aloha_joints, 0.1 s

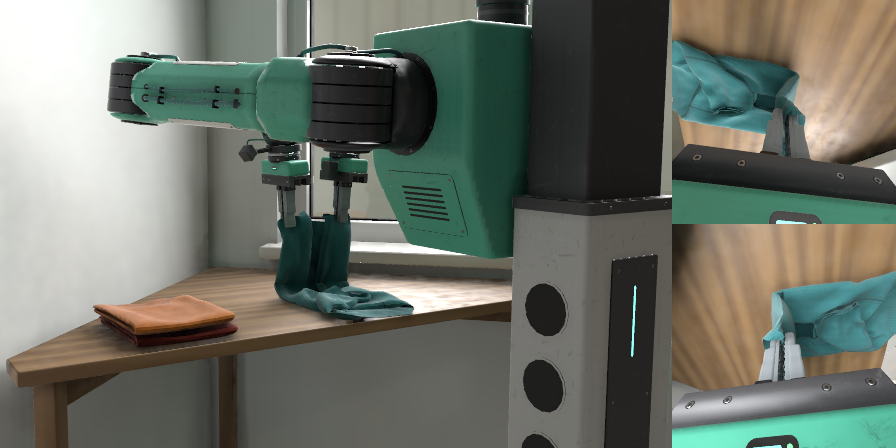R joints 92 31 -94 96 93 -83 -24, 602 -97 160, 0 7 -100, -100 2 0, 4. L joints 94 22 -97 92 95 -81 -21, 601 30 159, 0 -7 -100, 100 0 0, 4. Torso joints 537. Base. Camera -809 863 347, 82 -55 -12, -56 -83 1
[1.643, 0.387, -1.687, 1.605, 1.652, -1.414, -0.359, 0.04, 1.609, 0.540, -1.637, 1.679, 1.622, -1.454, -0.420, 0.03, 0.537, 0.000, 0.000, 0.000]

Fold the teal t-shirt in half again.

[1.654, 0.412, -1.690, 1.695, 1.653, -1.411, -0.296, 0.02, 1.615, 0.566, -1.636, 1.768, 1.623, -1.457, -0.359, 0.00, 0.537, 0.000, 0.000, 0.000]
